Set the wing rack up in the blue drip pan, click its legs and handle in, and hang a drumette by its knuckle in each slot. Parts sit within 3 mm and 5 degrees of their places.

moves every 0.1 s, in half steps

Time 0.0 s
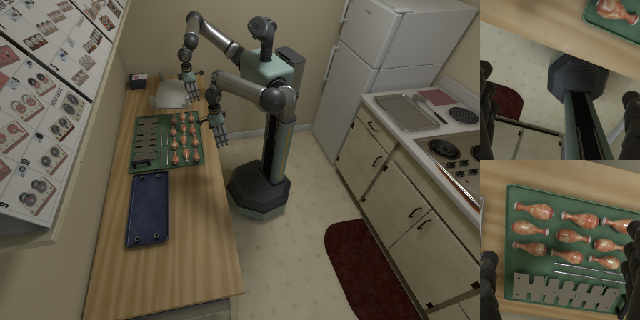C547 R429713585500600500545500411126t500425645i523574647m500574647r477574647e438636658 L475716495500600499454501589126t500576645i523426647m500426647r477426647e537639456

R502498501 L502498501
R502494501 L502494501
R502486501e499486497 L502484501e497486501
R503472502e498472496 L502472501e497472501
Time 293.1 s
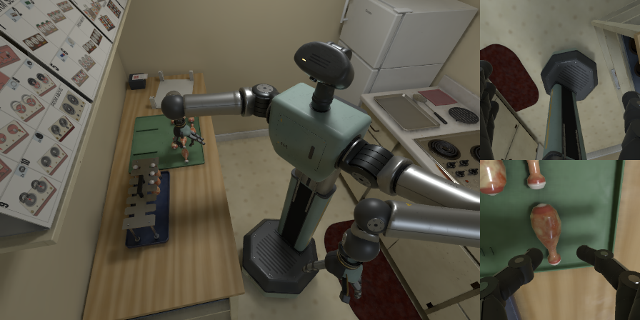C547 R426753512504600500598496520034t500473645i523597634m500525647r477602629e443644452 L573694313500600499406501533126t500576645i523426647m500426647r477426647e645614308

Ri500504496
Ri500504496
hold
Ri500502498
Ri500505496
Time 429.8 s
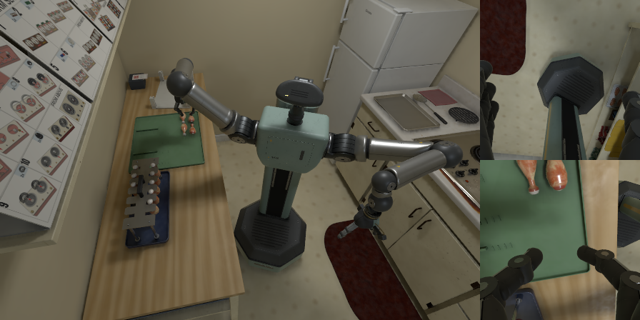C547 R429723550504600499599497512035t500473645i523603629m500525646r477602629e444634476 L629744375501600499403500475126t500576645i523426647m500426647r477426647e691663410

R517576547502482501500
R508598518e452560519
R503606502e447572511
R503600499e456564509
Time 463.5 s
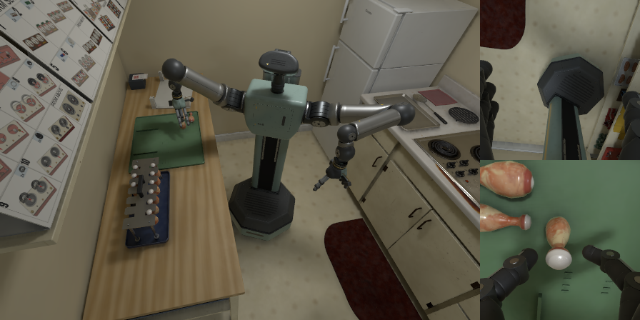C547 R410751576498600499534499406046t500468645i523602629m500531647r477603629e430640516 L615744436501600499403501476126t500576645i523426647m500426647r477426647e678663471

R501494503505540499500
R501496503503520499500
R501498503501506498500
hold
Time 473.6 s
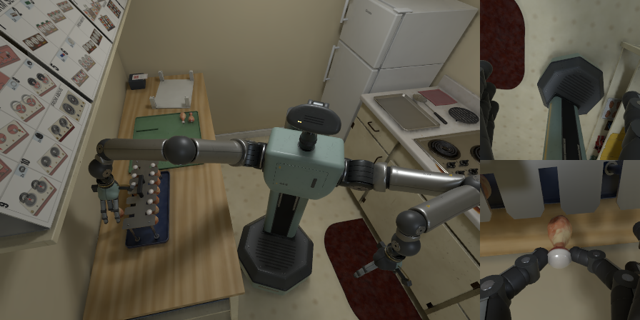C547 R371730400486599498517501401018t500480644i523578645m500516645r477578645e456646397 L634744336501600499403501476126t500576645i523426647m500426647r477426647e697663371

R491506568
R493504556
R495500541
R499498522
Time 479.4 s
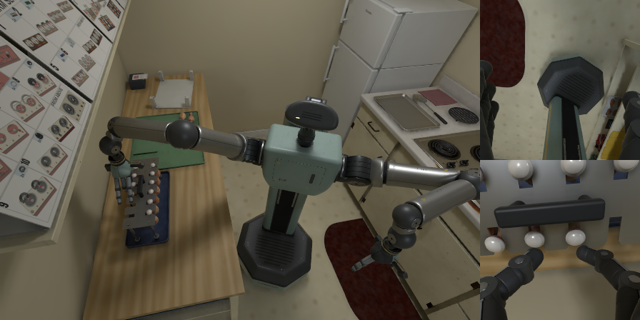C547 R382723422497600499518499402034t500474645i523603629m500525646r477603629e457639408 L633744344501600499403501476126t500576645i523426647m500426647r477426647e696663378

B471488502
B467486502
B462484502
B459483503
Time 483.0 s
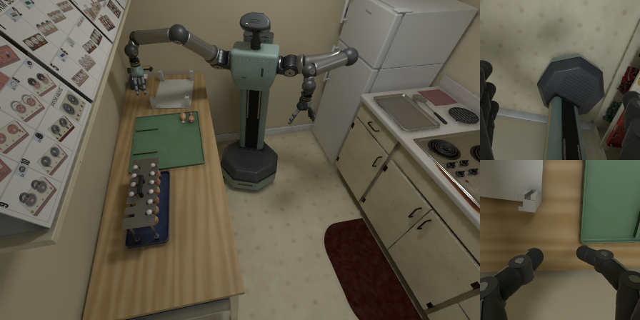C547 R344723620498600498526499403034t500474645i523603629m500525646r477603629e420639613 L601744564501600499405501467126t500576645i523426647m500426647r477426647e661663603

B491496500
B495498500
hold
hold
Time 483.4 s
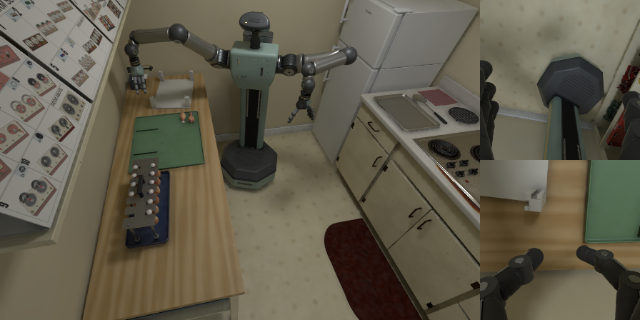C547 R343723621498600498526499403034t500474645i523603629m500525646r477603629e420639616 L601744565501600499406501467126t500576645i523426647m500426647r477426647e660663606

hold
hold
hold
R506500501500490500500
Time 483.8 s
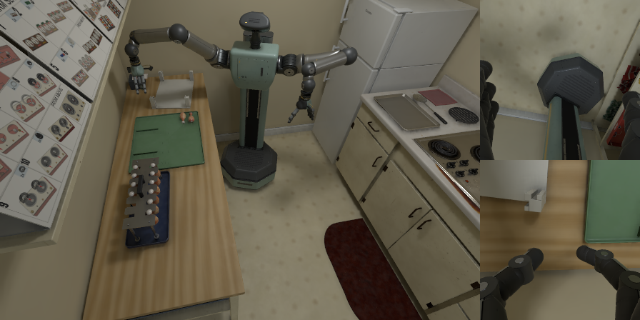C547 R343723621498600498527499404034t500474645i523603629m500525646r477603629e420639616 L601744566501600499406501467126t500576645i523426647m500426647r477426647e660663606

R512504495499478502500
R521508491497462501500e515502481
R530510487496446502500e523498481
R533512487496438502500e526500475
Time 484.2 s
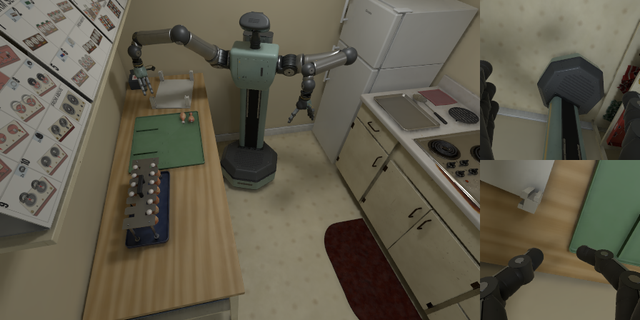C547 R348725619497600496557498418034t500474645i523603629m500525646r477603629e423639612 L601744565501600499406501467126t500576645i523426647m500426647r477426647e660663606

R535514488496436502500e525498480
R535514488497436501500e521500480
R534514485497434501500e520504477
R533514487497434501500e519498488
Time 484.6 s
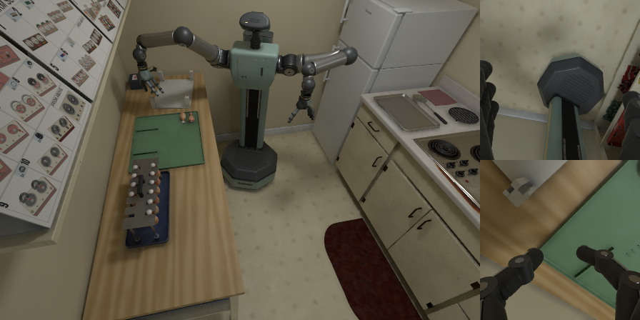C547 R355729615499600494589499454034t500474645i523603629m500525646r477603629e428640607 L601744565501600499406501467126t500576645i523426647m500426647r477426647e660663606

R534512485495434501500e518500489
R534512485493434500500e514498492
R534512485496434500500e513496494
R533514487497436498500e511502488
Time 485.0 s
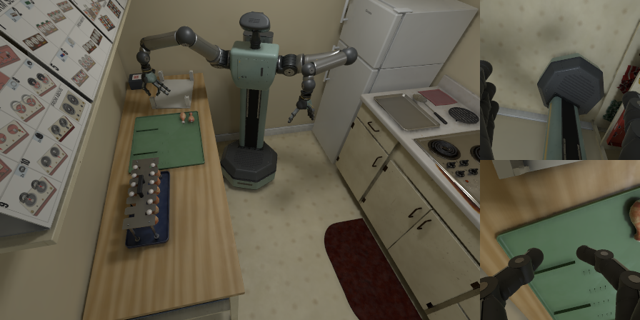C547 R362732611502600491600498502034t500474645i523603629m500525646r477603629e431639606 L601744565501600499406501467126t500576645i523426647m500426647r477426647e660663606

R533514487497434498500e510502490
R532514484496434500500e511498493
R531514486496434500500e511506488
R533514487497436498500e510506490
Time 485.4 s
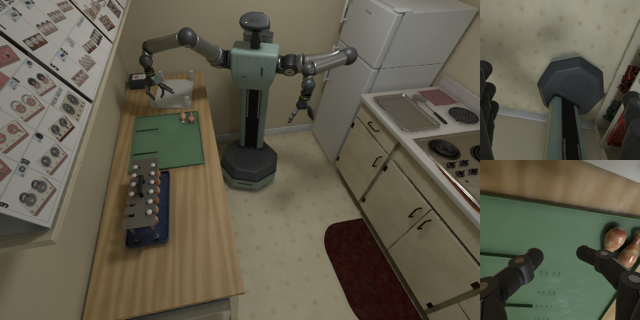C547 R369735608507599492587498550034t500474645i523603629m500525646r477603629e434639603 L601744565501600499406501467126t500576645i523426647m500426647r477426647e660663606

R534514485498434496500e511502493
R532512484498434496500e512506486
R534514485496436495500e512506486
R533514487496436495500e514502487
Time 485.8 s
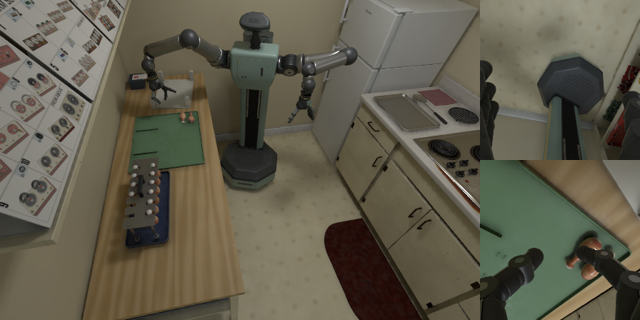C547 R377739604513599495553497585034t500474645i523603629m500525646r477603629e436640601 L601744565501600499406501467126t500576645i523426647m500426647r477426647e660663606

R533512487498434496500e518510480
R531512486498434496500e523520472
R532514484498436496500e525514477
R532514484499436497500e527506481
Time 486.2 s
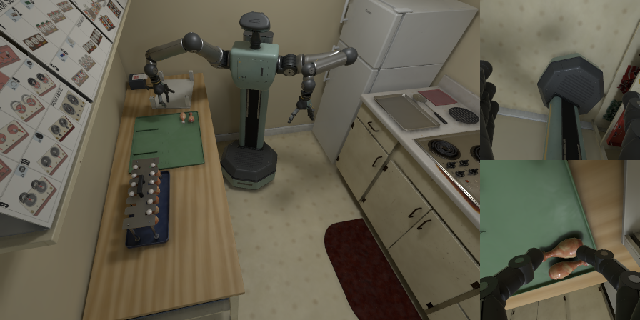C547 R384742600516599502506497600034t500474645i523603629m500525646r477603629e441643596 L601744565501600499406501467126t500576645i523426647m500426647r477426647e660663606

R534514485499434497500e533512475
R533514487499436497500
R534514485500434496500
R532514484500436496500
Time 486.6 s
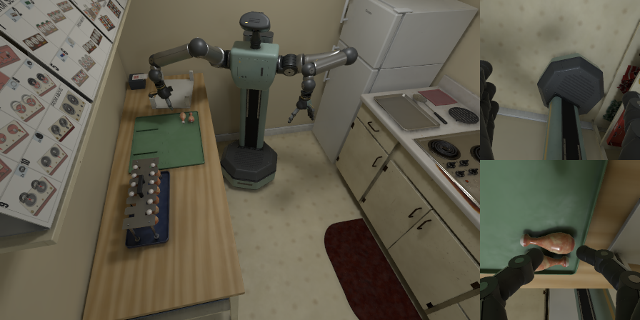C547 R391745596515598512457496590034t500474645i523603629m500525646r477603629e449647590 L601744565501600499406501467126t500576645i523426647m500426647r477426647e660663606

R532514484500436496500e545512482
R533514487501436498500e550508485
R533512487501436498500e557520477
R534514485501434498500e562532473
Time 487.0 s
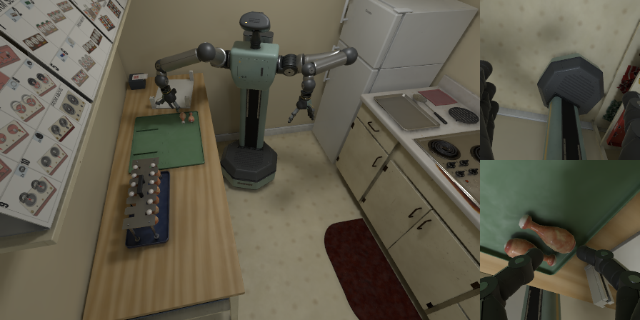C547 R398748593509598519420496560034t500474645i523603629m500525646r477603629e460651585 L601744565501600499406501467126t500576645i523426647m500426647r477426647e660663606

R533516487502434497500e562534476
R533516487502434497500
R533514487501436498500
R532514488503438499500
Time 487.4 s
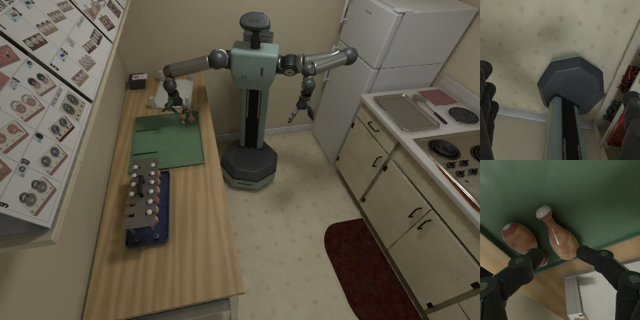C547 R405752589500597524401496514034t500474645i523603629m500525646r477603629e475659580 L601744565501600499406501467126t500576645i523426647m500426647r477426647e660663606

R527510490503448499500e558524496
R515506495500470500500e527490509
Re498458520
Re484446523
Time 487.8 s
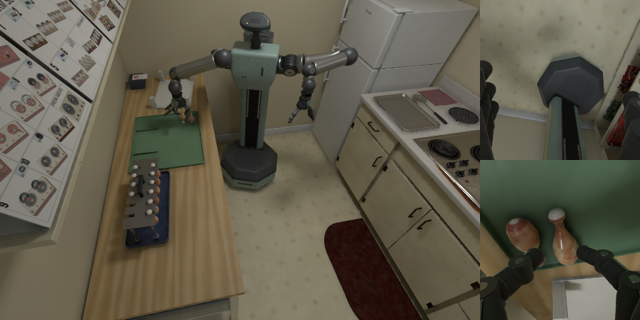C547 R408753587495597524400496495034t500474645i523603629m500525646r477603629e482657582 L601744565501600499406500467126t500576645i523426647m500426647r477426647e660663606

Re479448525
R499498502500500500500e480450528
R504500500500494500500e487462523
R511502497500482500500e506482513
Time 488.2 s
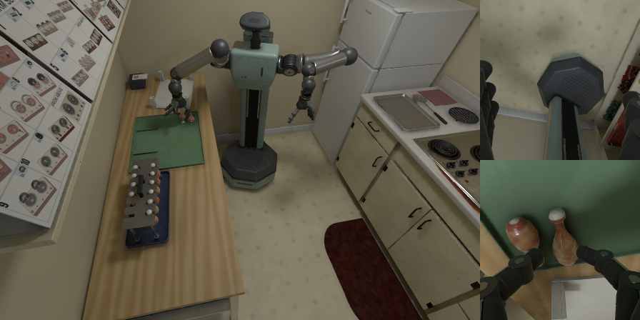C547 R409753587494597524400496492034t500474645i523603629m500525646r477603629e478647587 L601744565501600499406501467126t500576645i523426647m500426647r477426647e660663606

R511504497502478501500e515494506
hold
R502500501500496500500
hold
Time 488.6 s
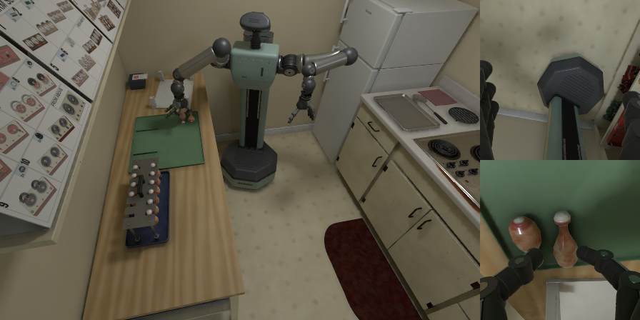C547 R410754586492597524401496484034t500474645i523603629m500525646r477603629e480646588 L601744565501600499406500467126t500576645i523426647m500426647r477426647e660663606

hold
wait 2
R496500502
R495500504
hold
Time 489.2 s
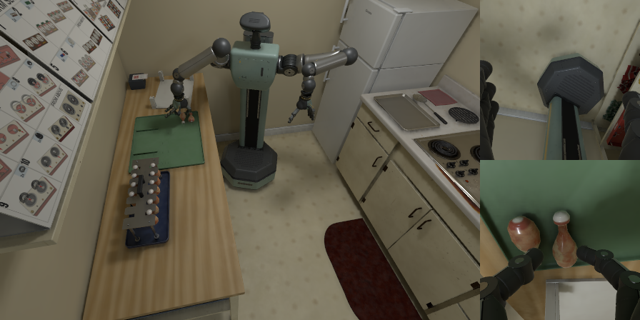C547 R410754587492597524401496484034t500474645i523603629m500525646r477603629e480646588 L601744565501600499406500467126t500576645i523426647m500426647r477426647e660663606

hold
hold
R499500502e489488507
Re477470519
Re472462525
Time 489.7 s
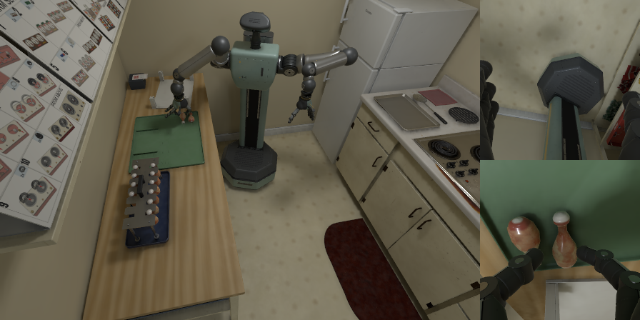C547 R409754587492597524401496484034t500474645i523603629m500525646r477603629e478643590 L601744565501600499406500467126t500576645i523426647m500426647r477426647e660663606

Re469464526
Re475474520
hold
hold
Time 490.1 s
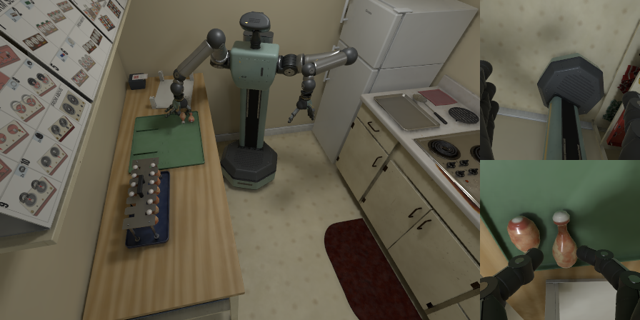C547 R409754587492597524401496484034t500474645i523603629m500525646r477603629e473637594 L601744565501600499406500467126t500576645i523426647m500426647r477426647e660663606

hold
B501501500
B502504500
B503505500
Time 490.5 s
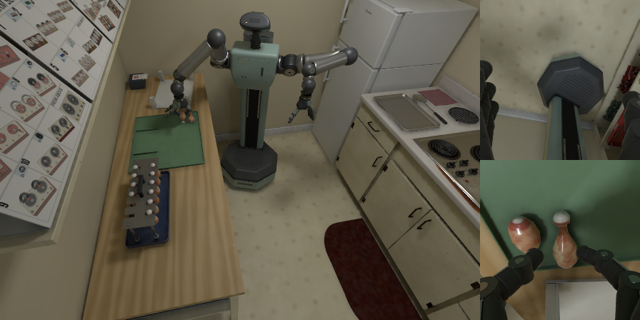C547 R410754586492597524401496484034t500474645i523603629m500525646r477603629e474637594 L601744565501600499406501467126t500576645i523426647m500426647r477426647e661663605

hold
hold
R498500503
hold
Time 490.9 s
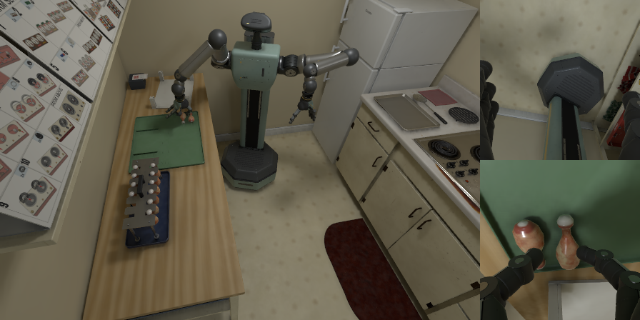C547 R411754586492597524401496484034t500474645i523603629m500525646r477603629e475637593 L602744564501600499406500467126t500576645i523426647m500426647r477426647e662663605

hold
hold
R493510508
R485524514499498502500t500504500m500496500
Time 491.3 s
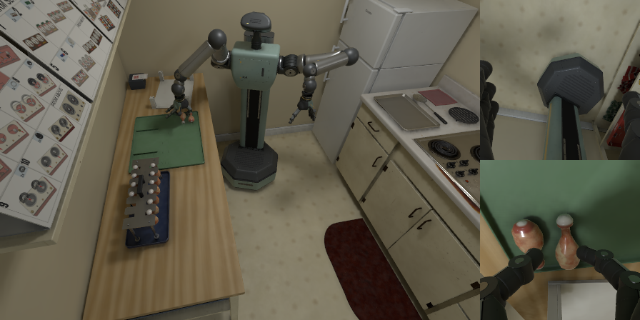C547 R410755586492597524401496484034t500474645i523603629m500525646r477603629e474638593 L602744564501600499406500467126t500576645i523426647m500426647r477426647e662663605

R479546520499496502500
R476560521497494501500t500500501m500499500
R484560516t500505499i500499501m500492498r500499501
R493548508t500501500i500500499m500499500r500500499e481528480
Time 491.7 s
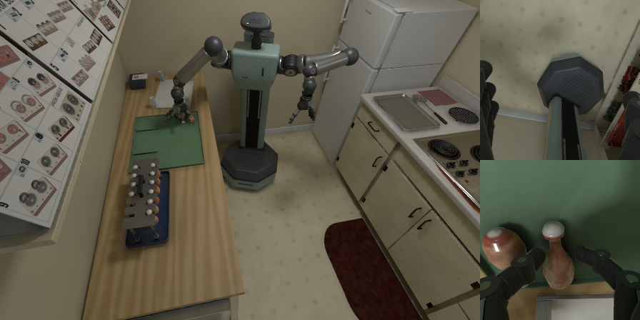C547 R406766589491597523402495481027t500476645i523602629m500521646r477603629e469645587 L602744564501600499406501467126t500576645i523426647m500426647r477426647e662663605

R499530502499500502500t500505499i500499500m500494499r500499500e488516489
R500514500t500511497i500498502m500486495r500497502
R499508502t500501500i500502498m500498500r500502498
Rt500499501m500505502
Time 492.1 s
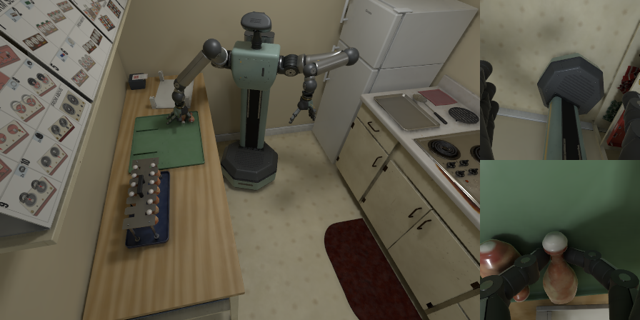C547 R407770590490597523402495481012t500481644i523599633m500511643r477597634e467647586 L603744565501600499406500467126t500576645i523426647m500426647r477426647e662663605

Rr500508493
Rt500497502i500504496
R497506501i500503497r500504496
R497502501i500503498r500501499
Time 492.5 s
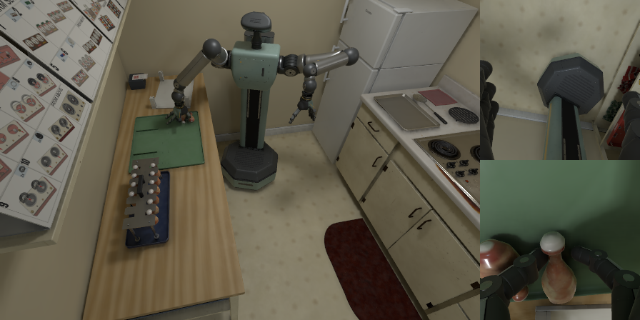C547 R406770589490597523402495481023t500479644i523599632m500519647r477603629e467647586 L602744564501600499406500467126t500576645i523426647m500426647r477426647e661663604

R499498502
R499498502t500498501i500504496
R499498502t500498501
hold
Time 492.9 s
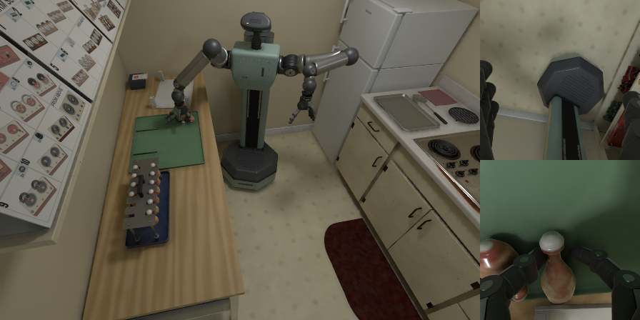C547 R406770589490597523402494481024t500478645i523602630m500519647r477603629e468646586 L602744564501600499406501467126t500576645i523426647m500426647r477426647e662663605

hold
Rt500504500m500497500
Rt500506499m500495500
Rt500507499m500495500
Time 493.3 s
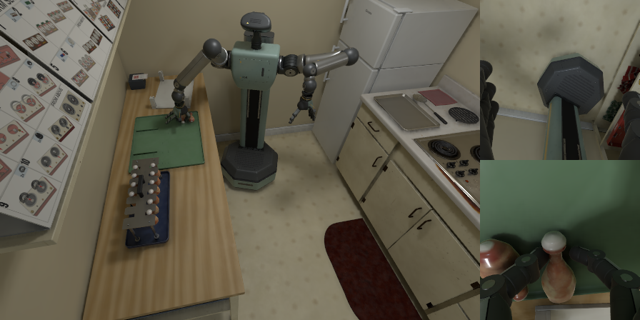C547 R406769589490597522402494481018t500481645i523603629m500516647r477603629e468646586 L602744564501600499406500467126t500576645i523426647m500426647r477426647e662663605

Rt500507499m500495500
Rm500495500
Rt500501499i500500501m500498499
Rt500503499i500497503m500494498r500497503
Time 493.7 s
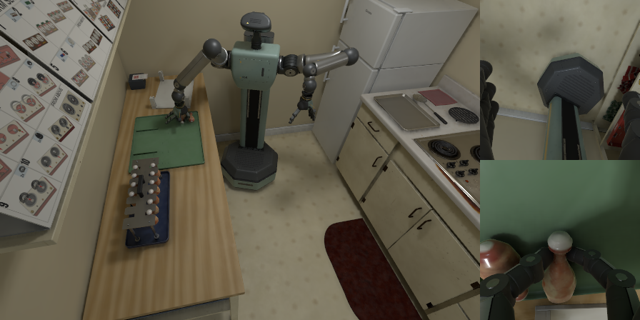C547 R406769589490597522402494481011t500485645i523604628m500513647r477603629e468646586 L602744564501600499406500467126t500576645i523426647m500426647r477426647e662663605

Ri500494505r500494505
R498496503t500504499i500494505r500494505
R500490504i500497503r500495504
R500484504r500494504
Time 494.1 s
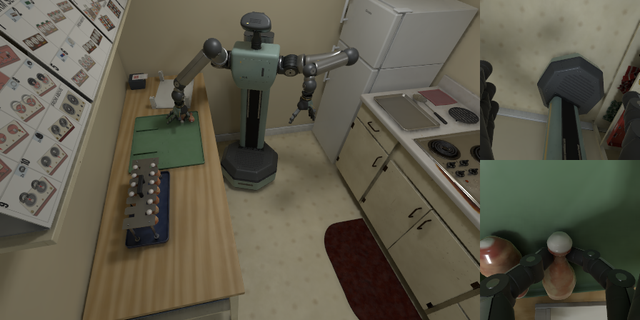C547 R406768590490597523402494481010t500485645i523595636m500512646r477597634e468646586 L602744564501600499406501467126t500576645i523426647m500426647r477426647e662663605

R499478502i500501499r500495504
R499474497r500495504
R501472494i500499501r500495503
R502470492i500497502r500499501
